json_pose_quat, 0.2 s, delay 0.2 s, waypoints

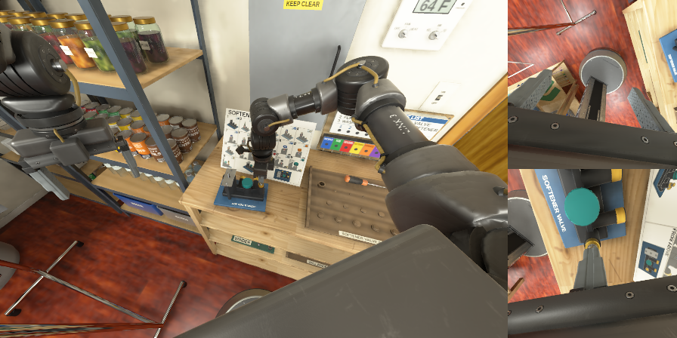R 513 -201 972, 0 -1 -100, 88 -48 0, 0. L 434 197 1232, -9 10 -99, 25 -96 -12, 110. Head -20 48. Camera 121 -26 1509, 63 -23 -74, -34 -94 0
{"right": {"position": [0.513, -0.201, 0.972], "rotation": [0.004, 0.860, 0.511, -0.002], "gripper": 0.000}, "left": {"position": [0.434, 0.197, 1.232], "rotation": [0.058, -0.989, -0.128, 0.040], "gripper": 0.110}, "head": [-0.349, 0.838]}

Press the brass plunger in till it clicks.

{"right": {"position": [0.513, -0.201, 1.022], "rotation": [0.002, 0.860, 0.511, 0.000], "gripper": 0.038}, "left": {"position": [0.436, 0.196, 1.232], "rotation": [0.058, -0.989, -0.127, 0.041]}}
